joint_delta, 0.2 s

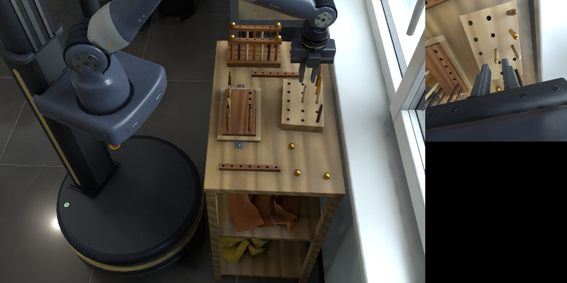R joints -30 54 60 0 66 96, 554 288 130, 0 0 -100, 91 41 0, 22. Torso joints 467. Base. Camera 749 -577 992, -31 51 -80, 88 47 -4

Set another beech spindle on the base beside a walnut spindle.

R501504503500493499500 B500500500
